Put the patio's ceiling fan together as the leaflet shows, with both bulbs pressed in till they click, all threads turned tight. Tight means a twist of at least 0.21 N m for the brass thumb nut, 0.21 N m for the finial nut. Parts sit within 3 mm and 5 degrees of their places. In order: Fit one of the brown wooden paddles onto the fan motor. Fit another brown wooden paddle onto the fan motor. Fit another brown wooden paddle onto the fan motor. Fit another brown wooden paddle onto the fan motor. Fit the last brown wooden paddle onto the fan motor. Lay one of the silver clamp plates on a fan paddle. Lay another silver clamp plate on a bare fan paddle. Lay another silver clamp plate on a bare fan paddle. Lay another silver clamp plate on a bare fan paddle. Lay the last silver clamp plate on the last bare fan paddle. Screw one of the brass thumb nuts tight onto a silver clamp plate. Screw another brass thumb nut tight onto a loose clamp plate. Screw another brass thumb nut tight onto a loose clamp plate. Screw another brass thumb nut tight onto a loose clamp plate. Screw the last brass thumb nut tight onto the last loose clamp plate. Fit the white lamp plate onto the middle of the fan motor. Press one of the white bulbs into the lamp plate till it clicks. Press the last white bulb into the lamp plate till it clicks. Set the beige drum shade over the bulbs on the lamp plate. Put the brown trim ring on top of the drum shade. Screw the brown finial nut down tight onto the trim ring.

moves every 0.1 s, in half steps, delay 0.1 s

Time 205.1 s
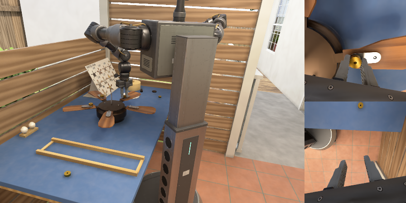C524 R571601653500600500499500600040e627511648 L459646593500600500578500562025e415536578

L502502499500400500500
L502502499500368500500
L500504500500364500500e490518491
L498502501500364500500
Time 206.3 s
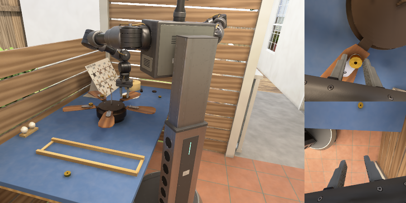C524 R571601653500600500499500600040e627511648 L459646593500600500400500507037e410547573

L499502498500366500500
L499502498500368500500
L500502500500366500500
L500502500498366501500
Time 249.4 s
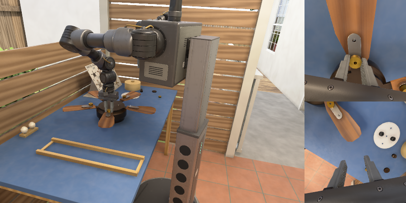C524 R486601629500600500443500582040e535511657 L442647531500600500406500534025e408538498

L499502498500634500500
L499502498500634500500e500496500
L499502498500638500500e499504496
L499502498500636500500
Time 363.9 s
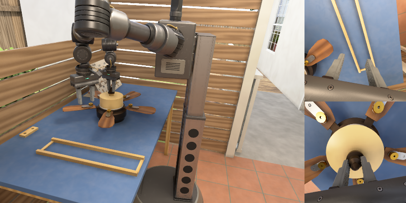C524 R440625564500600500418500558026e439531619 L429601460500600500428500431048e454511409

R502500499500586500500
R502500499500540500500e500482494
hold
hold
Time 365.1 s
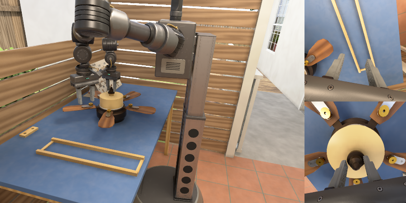C524 R440625564500600500404500527037e439526617 L430601460500600500428500431048e454511409

R501502502500366500500
R501502502500366500500e502474487
R500500500500364500500
R500500500500364500500
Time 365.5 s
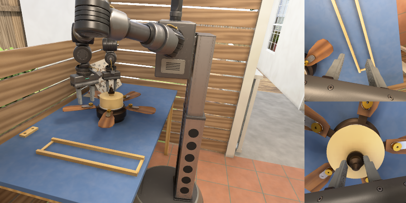C524 R440625564500600500418500442037e439522615 L430601460500600500428500431048e454511409

R500502500500364500500e502474489
R500502500500364500500
R500502500500364500500
R500500500500364500500
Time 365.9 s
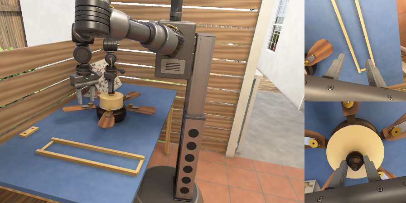C524 R440625564500600500493500400037e440518612 L430601460500600500428500431048e454511409

R501502502500366500500e503478484
R500502500500366500500
R500502500500364500500e501490497
R502502499499364498500
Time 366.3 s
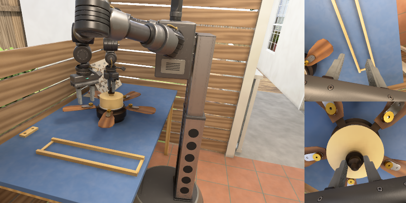C524 R440625564500600500574501432037e440514609 L430601460500600500428500431048e454511409

R502502499499364498500
R500502500500366500500e500498500
R500502500500364500500
R500502500500366500500
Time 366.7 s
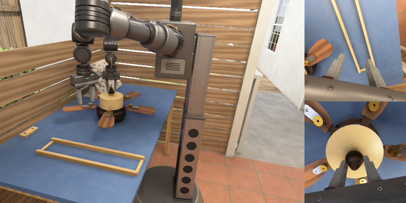C524 R440625564500600500599500515037e440513609 L430601460500600500428500431048e454511409

R501502502500366500500e500502506
R500502500500364500500
R500502500500382500479
R498502501500462500500
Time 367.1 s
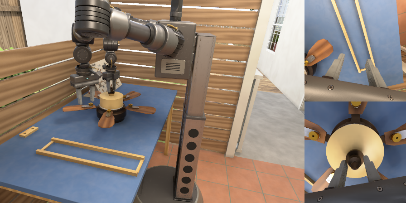C524 R441625564500600500551500586037e440514609 L430601460500600500428500431048e454511409

R500502500500556500500
R500502500500618500500
R500502500500634500500
R501502502500634500500
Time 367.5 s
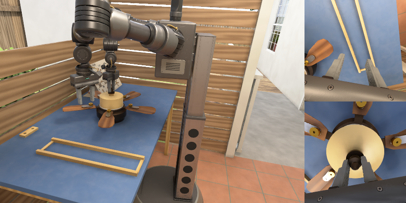C524 R440625564500600500569500572027e440516611 L430601460500600500428500431048e454511409

R501502502500636500500
R503502501500634500500e498520513
R503502501500636500500
R503502501500636500500
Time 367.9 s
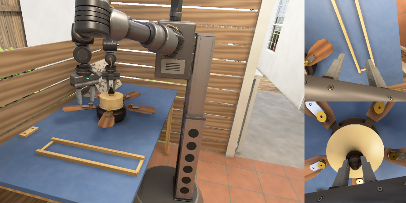C524 R440625564500600500600500503027e440520614 L429601460500600500428500431048e454511409

R503502501500636500500e499516511
R503502501500636500500
R503502501500636500500
R504502501500636500500
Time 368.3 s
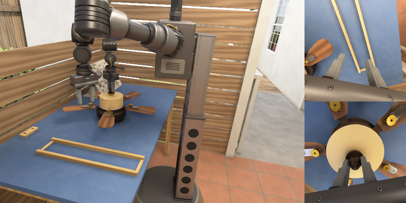C524 R440625564500600500565500424027e439523616 L429601460500600500428500431048e454511409

R504502501500636500500e500516506
R504502501500636500500
R504502501500634500500
R504502499500634500500
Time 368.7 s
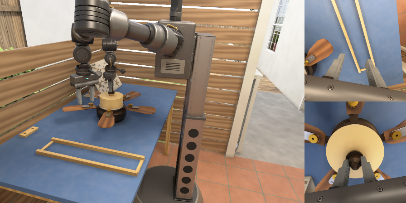C524 R440625564500600500481500402027e439527618 L429601460500600500428500431048e454511409

R504502499500634500500e501520504
R504502499500634500500e499512504
R504502499500634500500e499494498
R504502499500634500500e498490501
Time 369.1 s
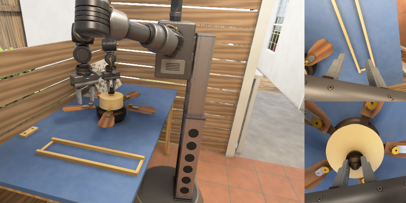C524 R440625564500600500412500453027e439531619 L429601460500600500428500431048e454511409

R504502499500634500500
R503502497500634500500e499504503
R501502497498634501500e500492500
R501502497498634501500
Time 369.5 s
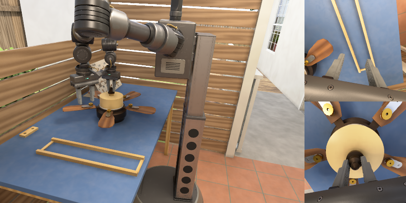C524 R440625564500600501408500539027e439531619 L429601460500600500428500431048e454511409

R501502497500626500500e499506504
R502502499500586500500
R502502499500540500500
hold
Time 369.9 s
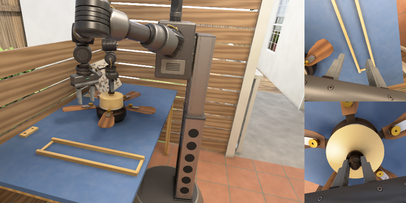C524 R440625564500600500462500592027e439531619 L430601460500600500428500431048e454511409

hold
hold
R502502499500450500511
R502502499500400500500e499482496
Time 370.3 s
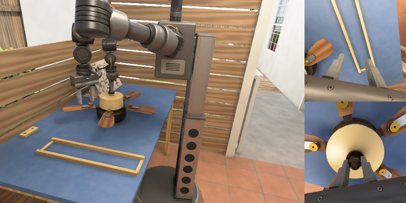C524 R440625564500600500465500594027e439532619 L430601460500600500428500431048e454511409

R500502500500370500500
R500502500500366500500e499474492
R500504500500366500500
R500502500500366500500
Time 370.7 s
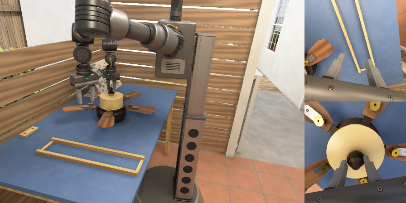C524 R441625564500600500411500546038e439529618 L430601460500600500428500431048e454511409

R500502500500366500500e501476489
R500502500500366500500
R500500500500364500500
R500500500500364500500e501476491
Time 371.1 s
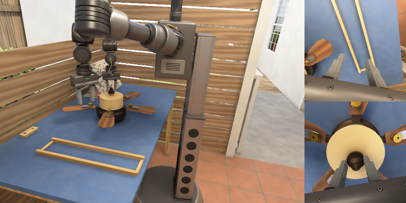C524 R440625564500600500408500461038e439524616 L430601460500600500428500431048e454511409

R501502502500364500500
R500502500500364500500
R500502500500364500500e502474487
R500502500500366500500
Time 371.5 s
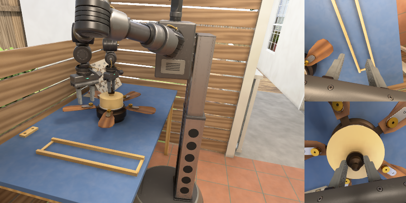C524 R441625564500600500472500404038e439521614 L430601460500600500428500431048e454511409

R500502500500364500500
R502502499500364500500
R500500500500366500500e503474484
R500502500500366500500
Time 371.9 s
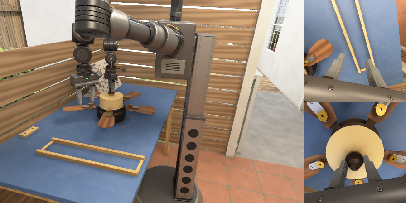C524 R440625564500600500557500418038e440517611 L430601460500600500428500431048e454511409

R500502500500366500500
R500502500500364500500e501500502
R501502502500364500500
R501502502500366500500
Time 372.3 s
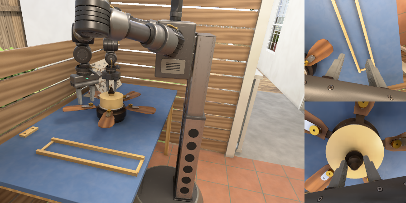C524 R440625564500600500600500493038e440514609 L430601460500600500428500431048e454511409

R501502502500364500500e500502500
R500502500500364500500
R500502500500366500500
R500502500500380500478
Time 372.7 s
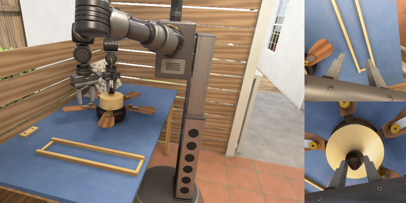C524 R441625564500600500569500573038e440514610 L430601460500600500428500431048e454511409

R502502499502464499500
R500502500500556500500
R500502500500618500500e498516511
R500502500500636500500
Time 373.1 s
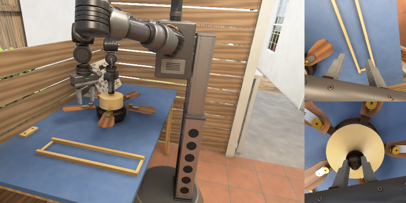C524 R440625564500600500542500591027e440513609 L430601460500600500428500431048e454511409

R501502502500636500500
R501502502500636500500e498520518
R501502502500636500500
R503502501500634500500e499516515
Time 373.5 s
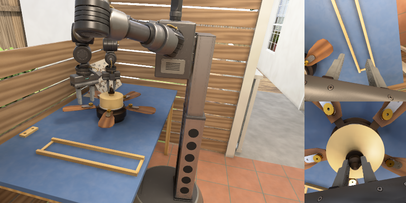C524 R440625564500600500597500524027e440517612 L429601460500600500428500431048e454511409

R503502501500634500500
R503502501500634500500
R503502501500636500500e499518515
R504502501500636500500
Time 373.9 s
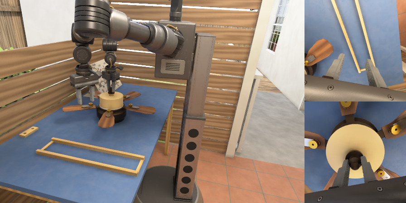C524 R440625564500600500580500440027e439521614 L429601460500600500428500431048e454511409

R504502501500634500500
R504502501500634500500e499518511
R504502501500634500500
R504502501500636500500
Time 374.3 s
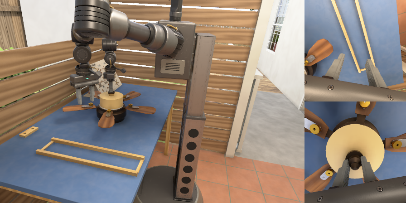C524 R440625564500600500504500400027e439525617 L429601460500600500428500431048e454511409

R504502499500634500500e499518511
R506502498500634500500
R504502499500634500500
R504502499500634500500e501518508
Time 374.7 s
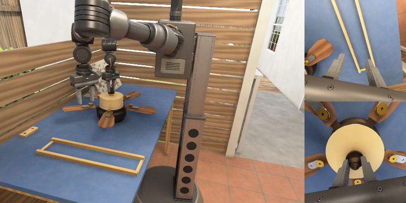C524 R440625564500600500425500434027e439529618 L429601460500600500428500431048e454511409

R503502497500634500500e499496498
R503502497500636500500e499490496
R503502497500636500500
R501502497500634500500e500514506
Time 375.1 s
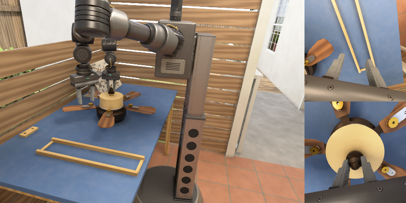C524 R440625565500600500404500528027e439531619 L430601460500600500428500431048e454511409

R501502497500634500500e499510504
R501502497500626500500e499490498
R501502497501586502500
hold
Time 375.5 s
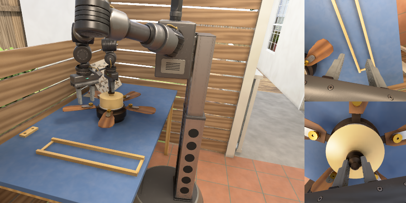C524 R440625564500600500450500587027e439532619 L430601460500600500428500431048e454511409

R499502498500508500500
hold
hold
R499502498500450500510e499484496
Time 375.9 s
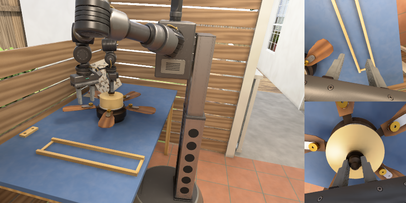C524 R440625564500600500466500594027e439531619 L430601460500600500428500431048e454511409

R499502498500400500500
R499502498500368500500
R499502498500366500500
R501502497500362500500e500476487
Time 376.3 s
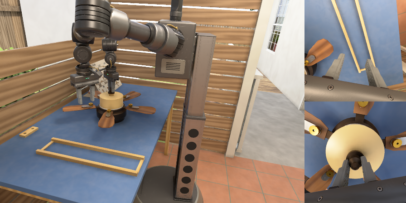C524 R440625564500600500425500566028e439528618 L430601460500600500428500431048e454511409

R502502499500364500500
R501502502500366500500
R501502502500364500500e501476491
R501502502500364500500
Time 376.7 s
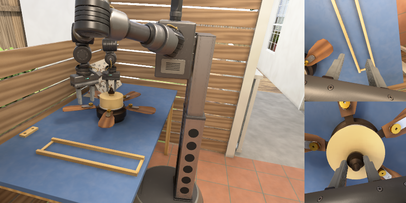C524 R440625564500600500402500483037e439525616 L430601460500600500428500431048e454511409

R500502500500364500500
R500500500500364500500e502476487
R500502500500366500500
R501502502500364500500
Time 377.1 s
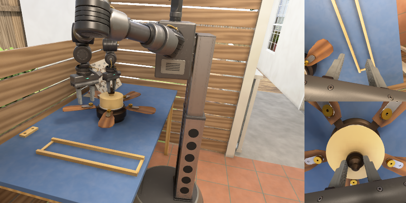C524 R440625564500600500452500413037e439521614 L430601460500600500428500431048e454511409

R500502500500366500500e502478487
R500500500500364500500
R500500500500366500500
R500502500500364500500e501496502
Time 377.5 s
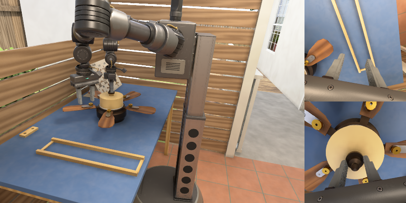C524 R440625564500600500537500407037e440516611 L430601460500600500428500431048e454511409

R500502500500366500500
R501502502500364500500
R501502502500366500500e501500502
R500502500500364500500
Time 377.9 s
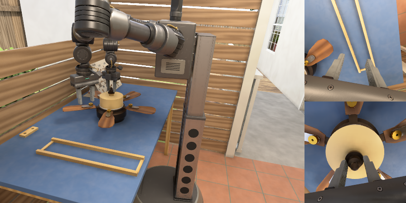C524 R440625564500600500598500482037e440515610 L430601460500600500428500431048e454511409

R500502500500366500500
R500502500500364500500e500500500
R500502500500366500500
R500502500500366500500
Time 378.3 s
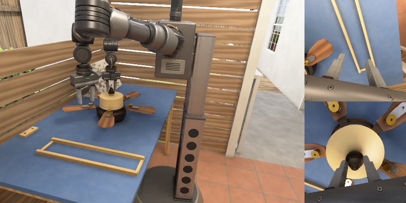C524 R440625564500600500583500556037e440515610 L430601460500600500428500431048e454511409

R500502500500382500479
R502502499500462500500
R502502499500556500500
R501502502500618500500
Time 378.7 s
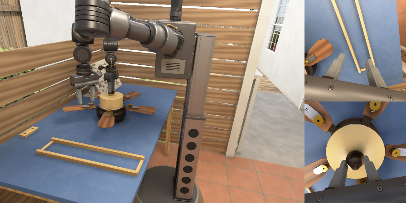C524 R440625564500600500529500596034e440514609 L430601460500600500428500431048e454511409

R500502500500634500500
R501502502500636500500e498518513
R501502502500634500500
R501502502500636500500
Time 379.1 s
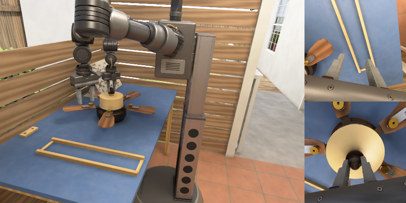C524 R440625564500600500589500545026e440518612 L429601460500600500428500431048e454511409

R501502502500636500500
R503502501500634500500e499518515
R503502503500636500500
R503502503500634500500
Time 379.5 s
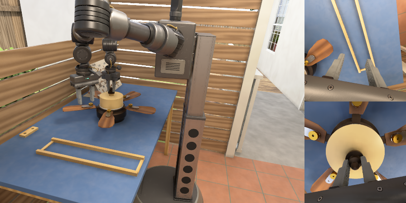C524 R440625564500600500591500458026e439522614 L429601460500600500428500431048e454511409

R504502501500636500500e499518511
R504502501500634500500
R504502501500634500500
R504502501500634500500e501520508
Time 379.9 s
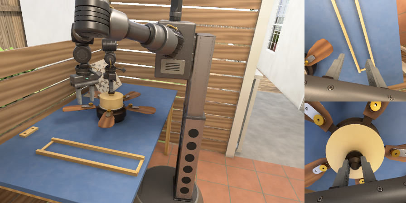C524 R440625564500600500525500403026e439526617 L429601460500600500428500431048e454511409

R504502501500636500500
R506502498500634500500
R506502498500636500500e500518506
R506502498500634500500e499502503
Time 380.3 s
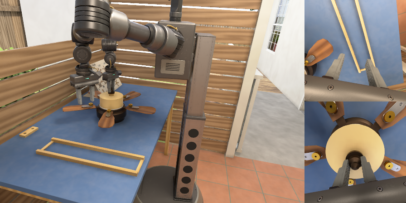C524 R440625564500600500441500419026e439530619 L429601460500600500428500431048e454511409

R504502499500634500500e499490498
R503502497500634500500
R503502497500634500500e499510504
R503502497500636500500e499496498
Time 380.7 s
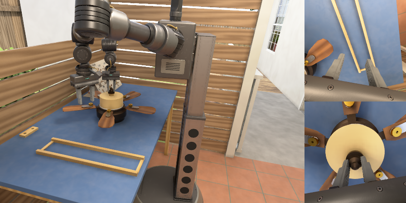C524 R440626565500600500400500506026e439532619 L430601460500600500428500431048e454511409

R501502497498636501500e500488494 Le500500500
R501502497501636502500
R501502497501628502500
R501502497500586500500
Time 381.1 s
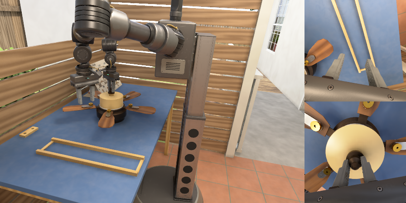C524 R440626564500600500433500574026e439531619 L430601460500600500428500431048e454511409

hold
R499502498500508500500
hold
hold
